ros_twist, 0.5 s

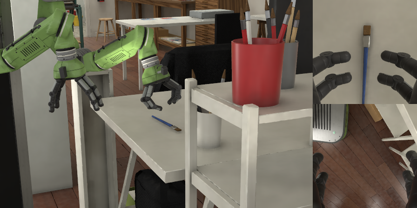R 362 -132 128, 7 10 -99, 98 17 8, 126, tips 18 -74 147, 18 74 147, -18 74 147, -18 -74 147. L 549 137 69, 36 -5 -93, -60 -78 -19, 42, tips 18 31 136, 18 -28 130, -18 -28 130, -18 28 130. Camera 1169 -1321 508, -40 88 -26, 91 41 -2

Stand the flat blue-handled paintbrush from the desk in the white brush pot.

right_twist: {linear: {x: 0.000, y: 0.000, z: 0.000}, angular: {x: 0.00, y: 0.00, z: 0.00}}
right_gripper: {position: 0.126}
right_thumb: {thumb_x: 0.000, thumb_y: 0.000, thumb_z: 0.000}
right_index: {index_x: 0.000, index_y: 0.000, index_z: 0.000}
right_middle: {middle_x: 0.000, middle_y: 0.000, middle_z: 0.000}
right_ring: {ring_x: 0.000, ring_y: 0.000, ring_z: 0.000}
left_twist: {linear: {x: 0.010, y: -0.005, z: -0.004}, angular: {x: 0.00, y: 0.00, z: 0.00}}
left_gripper: {position: 0.044}
left_thumb: {thumb_x: 0.000, thumb_y: -0.014, thumb_z: -0.013}
left_index: {index_x: 0.000, index_y: 0.000, index_z: 0.001}
left_middle: {middle_x: 0.000, middle_y: 0.000, middle_z: 0.001}
left_ring: {ring_x: 0.000, ring_y: 0.000, ring_z: 0.001}
